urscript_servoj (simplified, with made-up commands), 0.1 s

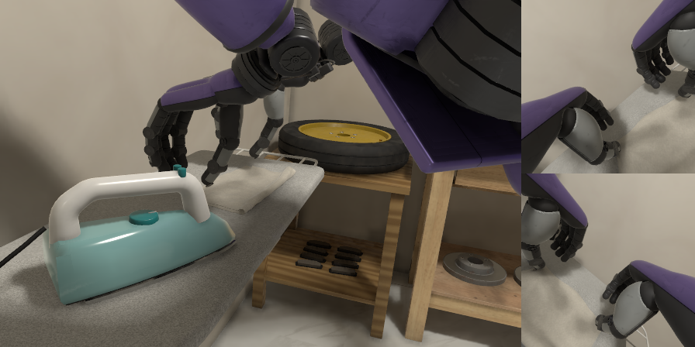R joints 90 7 -87 84 58 -48 36, 814 240 947, 15 17 -97, 62 75 22, 48, tips 26 44 217, 36 119 219, 7 119 219, -22 120 213, -48 124 191. L joints -48 136 43 136 52 -87 130, 669 408 943, 17 12 -98, -78 -59 -21, 48, tips 26 -45 218, 37 -119 219, 7 -119 219, -22 -120 213, -48 -123 192. Torso joints 401. Camera -170 672 1215, 85 -42 -30, -43 -90 5
right: servoj([1.5645, 0.1267, -1.5139, 1.4643, 1.0065, -0.8431, 0.6245])
right: rq_move(182)
right: set_thumb([0.026, 0.044, 0.217])
right: set_index([0.036, 0.119, 0.219])
right: set_middle([0.007, 0.119, 0.219])
right: set_ring([-0.022, 0.120, 0.213])
right: set_little([-0.048, 0.124, 0.191])
left: servoj([-0.8426, 2.3718, 0.7443, 2.3670, 0.9120, -1.5121, 2.2718])
left: rq_move(183)
left: set_thumb([0.026, -0.045, 0.218])
left: set_index([0.037, -0.119, 0.219])
left: set_middle([0.007, -0.119, 0.219])
left: set_ring([-0.022, -0.120, 0.213])
left: set_little([-0.048, -0.123, 0.192])
set_torso([0.401])

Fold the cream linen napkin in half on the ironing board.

right: servoj([1.5845, 0.1598, -1.5181, 1.5037, 1.0318, -0.8510, 0.6276])
right: rq_move(181)
right: set_thumb([0.027, 0.044, 0.217])
right: set_middle([0.007, 0.120, 0.219])
left: servoj([-0.8221, 2.3837, 0.7637, 2.3808, 0.9505, -1.5285, 2.2711])
left: rq_move(182)
left: set_middle([0.007, -0.120, 0.219])
left: set_little([-0.048, -0.123, 0.191])
